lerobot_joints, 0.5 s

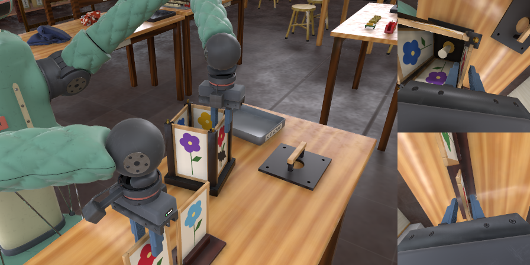R joints 110 21 -102 80 -71 89 -43, 871 -1 161, 0 0 -100, -98 -18 0, 29. L joints -28 134 28 109 125 -71 148, 705 374 180, -1 0 -100, 92 39 -1, 24. Torso joints 457. Camera 1254 -232 657, -62 59 -52, 70 71 -2
{"right_j1.pos": 109.8, "right_j2.pos": 21.2, "right_j3.pos": -101.7, "right_j4.pos": 80.4, "right_j5.pos": -71.4, "right_j6.pos": 88.8, "right_j7.pos": -43.4, "right_grip.pos": 26, "left_j1.pos": -28.0, "left_j2.pos": 134.0, "left_j3.pos": 27.6, "left_j4.pos": 109.1, "left_j5.pos": 124.5, "left_j6.pos": -71.3, "left_j7.pos": 147.6, "left_grip.pos": 22, "t1.pos": 456.8}

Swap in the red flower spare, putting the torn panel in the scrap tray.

{"right_j1.pos": 109.9, "right_j2.pos": 21.4, "right_j3.pos": -101.7, "right_j4.pos": 80.8, "right_j5.pos": -71.7, "right_j6.pos": 88.4, "right_j7.pos": -43.3, "right_grip.pos": 0, "left_j1.pos": -28.0, "left_j2.pos": 134.0, "left_j3.pos": 27.6, "left_j4.pos": 109.0, "left_j5.pos": 124.6, "left_j6.pos": -71.3, "left_j7.pos": 147.5, "left_grip.pos": 0, "t1.pos": 456.8}
